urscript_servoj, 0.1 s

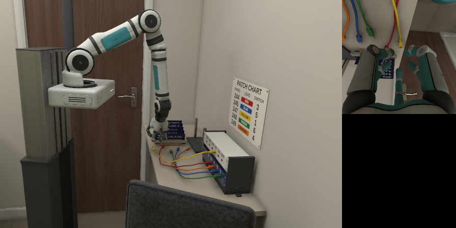R joints -23 52 120 -96 -30 -22, 390 278 107, -14 48 -86, -77 50 40, 45, tips 0 -31 147, 30 -10 146, 18 24 147, -18 25 147, -29 -10 146. Torso joints 868. Base. Camera 500 -1167 651, -2 96 -27, 100 4 5
servoj([-0.4009, 0.9112, 2.0978, -1.6742, -0.5277, -0.3878])
rq_move(182)
set_thumb([0.000, -0.031, 0.147])
set_index([0.030, -0.010, 0.146])
set_middle([0.018, 0.024, 0.147])
set_ring([-0.018, 0.025, 0.147])
set_little([-0.029, -0.010, 0.146])
set_torso([0.868])
set_base([0.000, 0.000, 0.0000])

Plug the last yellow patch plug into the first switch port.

servoj([-0.4284, 0.9632, 2.0591, -1.6751, -0.5256, -0.3951])
set_index([0.030, -0.010, 0.147])
set_middle([0.018, 0.025, 0.147])
set_little([-0.029, -0.009, 0.146])
set_base([0.000, 0.000, 0.0001])
